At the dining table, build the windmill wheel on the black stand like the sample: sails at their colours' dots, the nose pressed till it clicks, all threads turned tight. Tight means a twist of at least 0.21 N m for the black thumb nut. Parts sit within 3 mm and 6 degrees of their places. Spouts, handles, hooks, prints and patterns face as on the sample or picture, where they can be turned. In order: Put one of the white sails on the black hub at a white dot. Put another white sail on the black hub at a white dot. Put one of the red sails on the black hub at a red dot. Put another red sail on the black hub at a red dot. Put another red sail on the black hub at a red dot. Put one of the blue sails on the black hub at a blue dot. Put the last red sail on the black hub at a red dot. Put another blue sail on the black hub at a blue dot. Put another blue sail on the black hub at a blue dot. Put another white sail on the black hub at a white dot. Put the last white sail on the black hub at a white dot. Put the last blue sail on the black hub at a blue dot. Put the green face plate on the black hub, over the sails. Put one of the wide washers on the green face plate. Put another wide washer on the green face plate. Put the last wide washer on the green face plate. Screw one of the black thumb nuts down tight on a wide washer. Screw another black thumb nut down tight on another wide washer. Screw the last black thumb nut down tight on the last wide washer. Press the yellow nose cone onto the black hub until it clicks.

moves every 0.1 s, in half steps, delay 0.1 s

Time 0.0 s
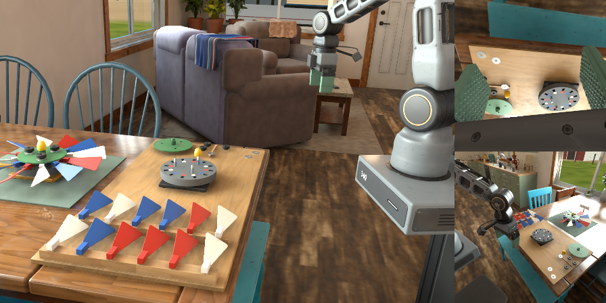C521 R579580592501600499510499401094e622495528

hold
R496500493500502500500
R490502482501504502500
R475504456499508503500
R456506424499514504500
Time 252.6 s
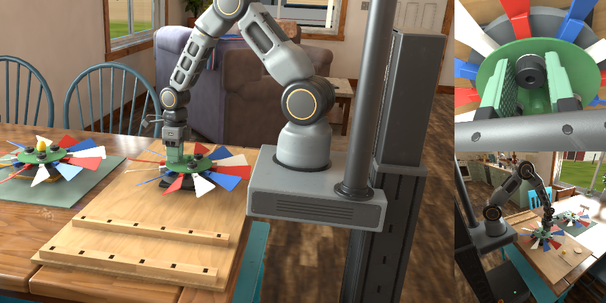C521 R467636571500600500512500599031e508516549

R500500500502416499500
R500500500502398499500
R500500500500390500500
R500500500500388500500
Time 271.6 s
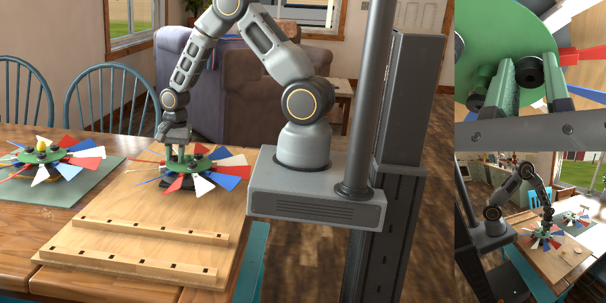C521 R467637571500600500401500514026e508516549

hold
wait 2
R500500500500500500510
R500500500500500500506
hold
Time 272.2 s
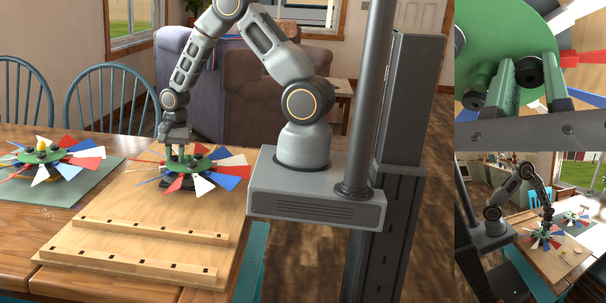C521 R467637571501600500400501507026e508516549

hold
R500498500
R500486500
R500470500500500500508
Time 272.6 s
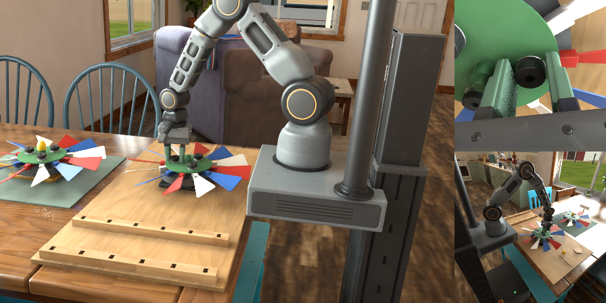C521 R467636571501600500400501507032e508516549

R502462506
R505464515
R513478546500504500500
R521492582500506500500
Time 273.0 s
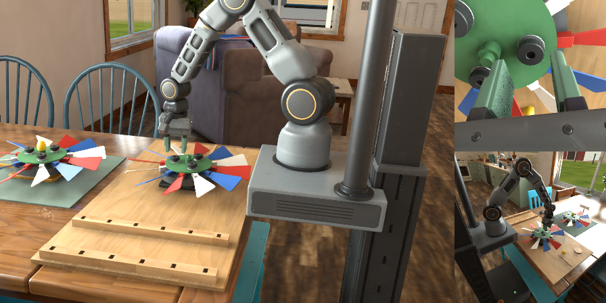C521 R468629575500600500400500508040e513512548

R528500609500508500500
R533500622500510500500
R534498628500510500500
R534502626500510500500
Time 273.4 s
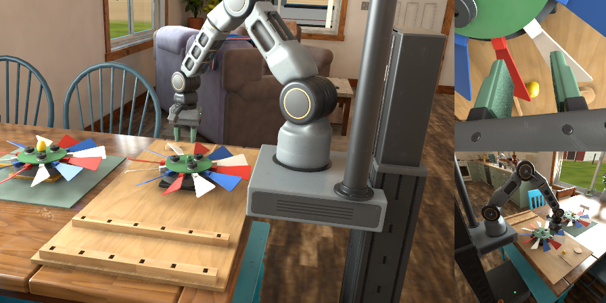C521 R475629600500600500401500515040e516516561

R533514622502510499500
R531532616502508499500
R524556589502506499500
R514574554
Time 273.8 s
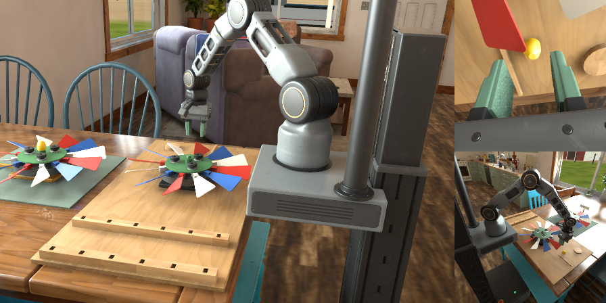C521 R481633622500600500402500520040e518523571

R506564523
R501542508
R498518501
R499506498
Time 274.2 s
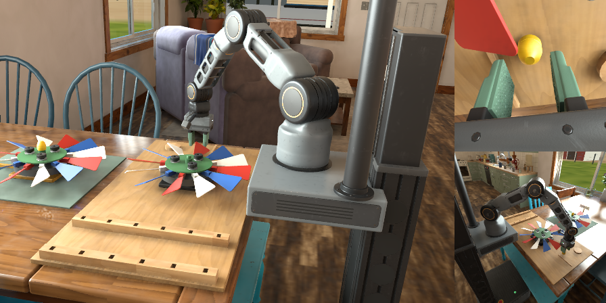C521 R482645627501600500402501521040e517534578

hold
hold
R500508500500502500495
R500518500
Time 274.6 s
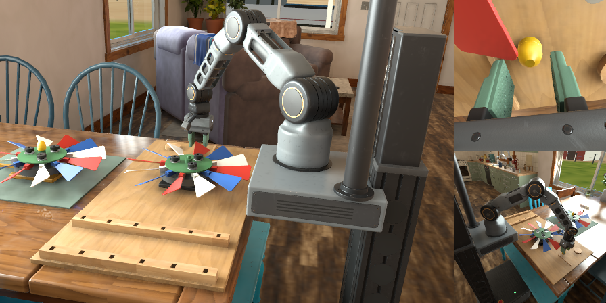C521 R482645627500600500402500521040e516534578

R500534500499502503500
R500542500
R500532500
R500516500500500500465
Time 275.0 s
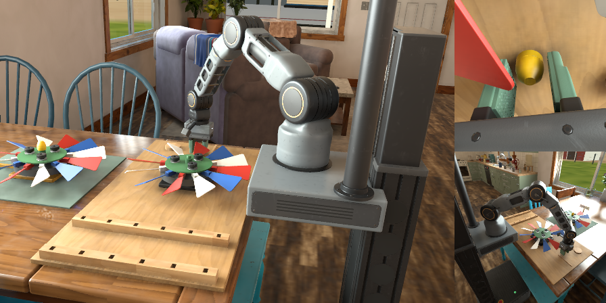C521 R482652627499600500403500522035e515538580

R500506500
hold
hold
R500500500
R500494500
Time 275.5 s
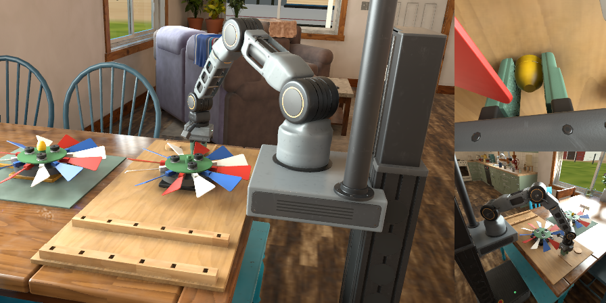C521 R482653627499600500403500522025e515540581

R500482500
R502454499
R501428497
R499412484
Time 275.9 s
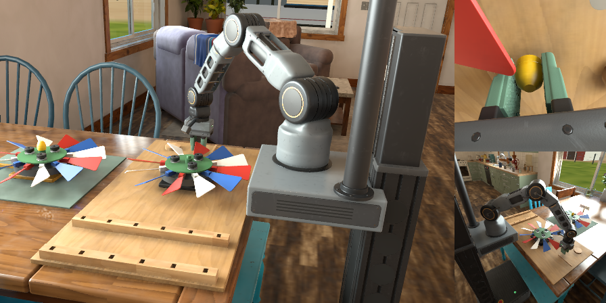C521 R482647627499600500403499522025e516536580

R496410463
R494432426
R492460395
R490482377
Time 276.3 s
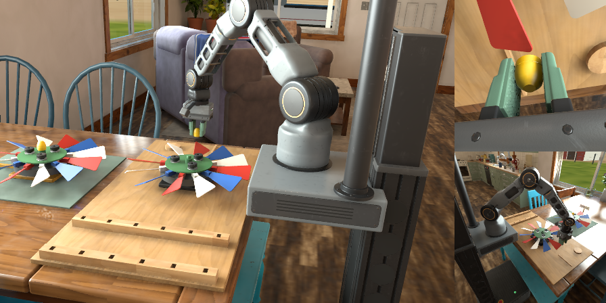C521 R481630615499600500403499522025e519522570

R490496368
R490502368
R490502370
R491504380
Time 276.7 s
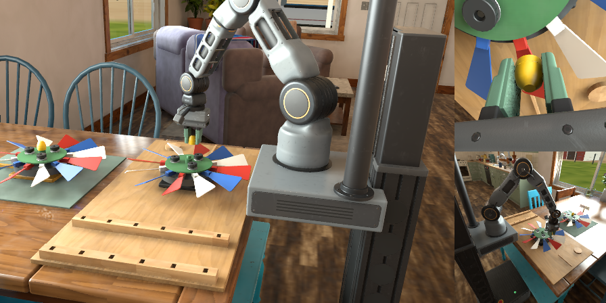C521 R479629588500600500402500522025e519512556

R493506399
R495508436
R496506470
R497504492
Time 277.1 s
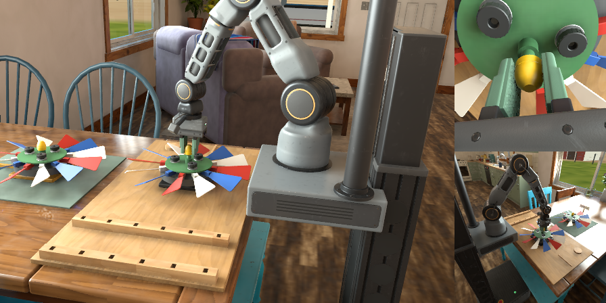C521 R478630570500600500402500522025e517508546

hold
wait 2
R501502502
R503504501
R503508501
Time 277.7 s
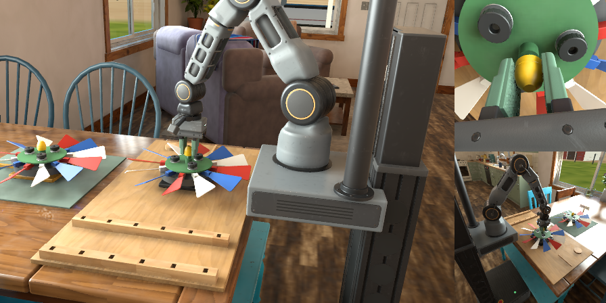C521 R478631570500600500403500522025e517509546

R500510500
R500510500
R500510500
R500512500
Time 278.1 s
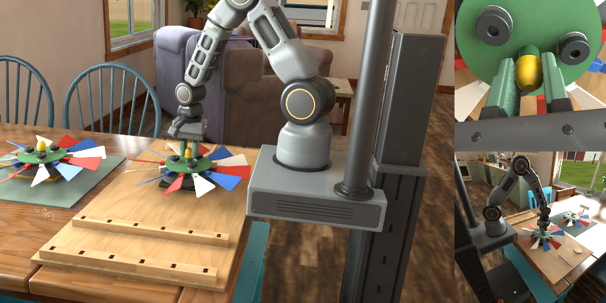C521 R478632570500600500403500522025e516510547

R500512500
R500516500
R500520500
R500522500
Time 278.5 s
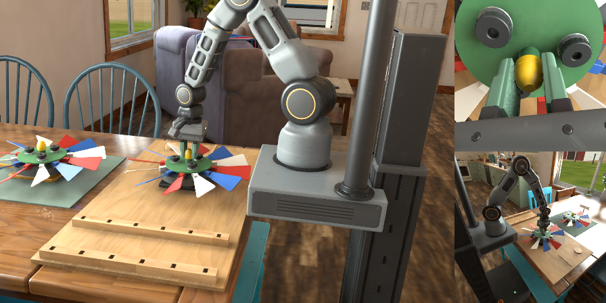C521 R478633570499600500403499522025e515510548

R500526500
hold
hold
R500516500
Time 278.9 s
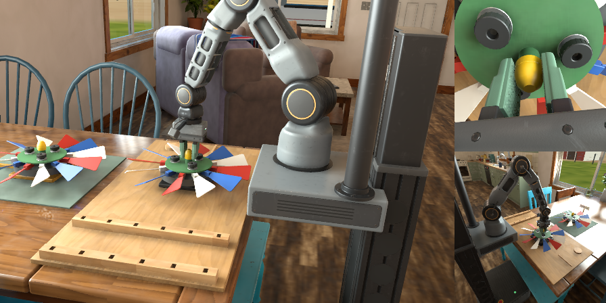C521 R478633570499600500402499522025e515510548

R500508500
R500502500
R500498500
hold
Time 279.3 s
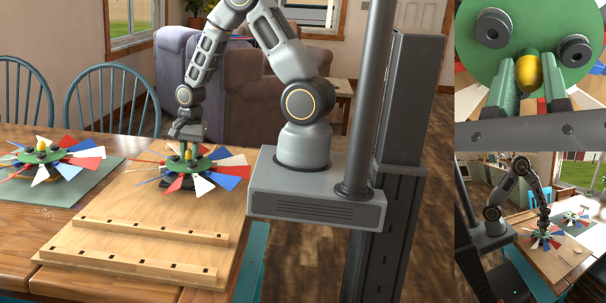C521 R478633570499600500402499522025e515510547

hold
R500498500499500498510
R500498500499500498507
hold
hold
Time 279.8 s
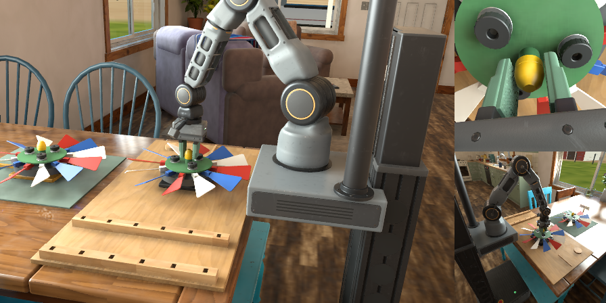C521 R478633570500600500402500522035e515510547

R500494500
R500484500
R500460500
R502428499
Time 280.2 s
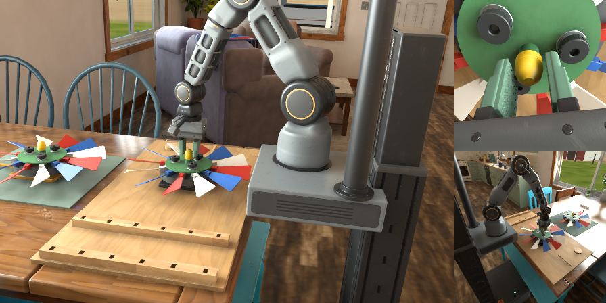C521 R478631570500600500402500522032e516509547

R513404494500500500540
R532398481500500500540
R540416476500500500540
R539448477500500500540
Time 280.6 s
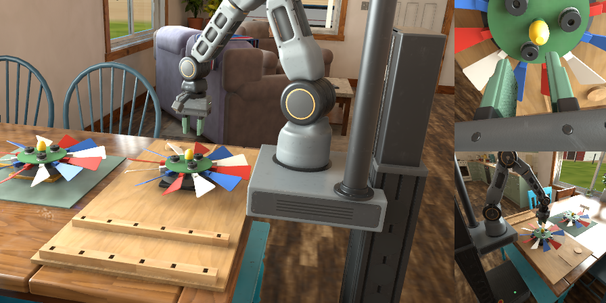C521 R482611567500600500402500522035e530500539

R526476483499500498540
R512492492499500498540
R502498499500500500536
hold
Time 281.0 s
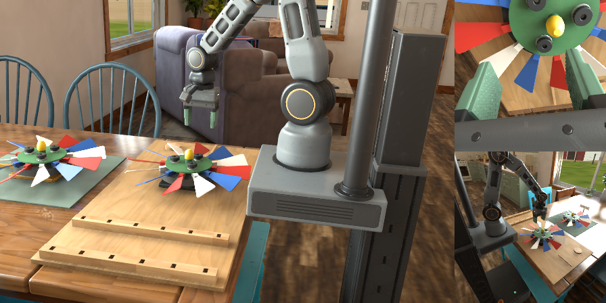C521 R487606565500600500402500522076e539496533

R500502500
hold
hold
hold
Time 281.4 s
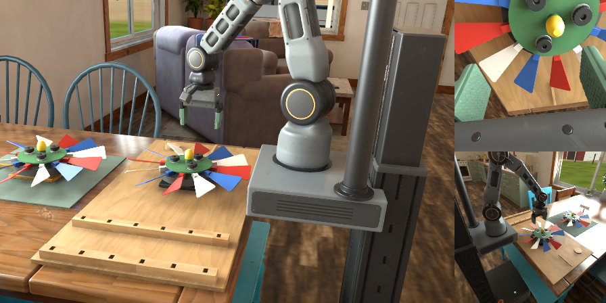C521 R487606565500600500402500522094e539496533

hold
hold
hold
hold
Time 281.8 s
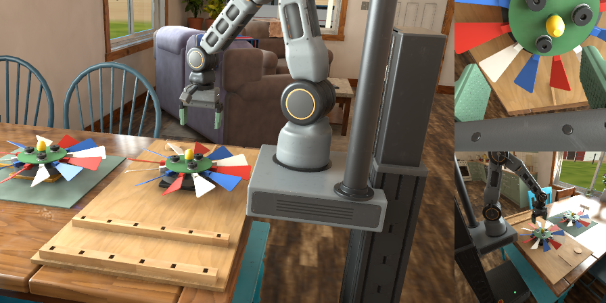C521 R487606565500600500402500522094e539496533

hold
hold
hold
hold
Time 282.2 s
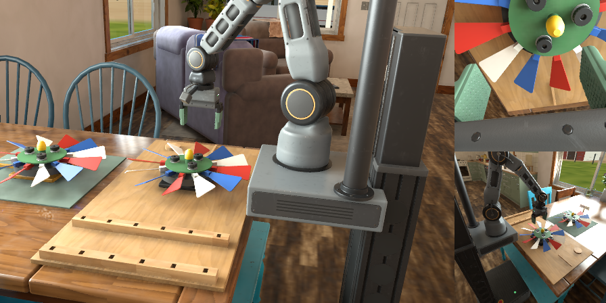C521 R487606565500600500402500522094e539496533

done
